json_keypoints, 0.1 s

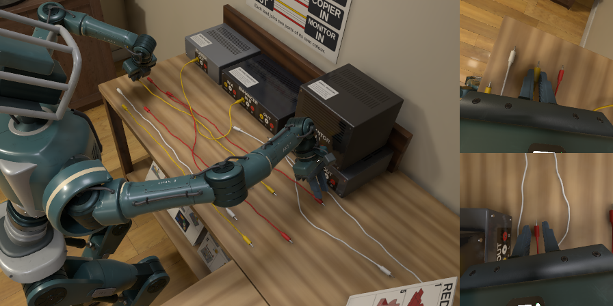R 617 -437 59, 11 -48 -87, -98 -21 -1, 23. L 445 343 65, -4 50 -87, 100 10 1, 11. Base. Camera -39 -844 993, 42 53 -73, 80 -60 2
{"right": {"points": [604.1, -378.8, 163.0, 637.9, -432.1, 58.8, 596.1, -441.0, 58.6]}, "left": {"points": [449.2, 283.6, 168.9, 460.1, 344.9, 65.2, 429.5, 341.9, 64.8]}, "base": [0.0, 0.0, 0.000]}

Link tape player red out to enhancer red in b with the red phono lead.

{"right": {"points": [604.3, -378.9, 162.7, 638.1, -432.3, 58.5, 596.4, -441.2, 58.3]}, "left": {"points": [452.3, 283.2, 137.0, 458.7, 343.8, 33.1, 438.6, 342.3, 32.9]}}
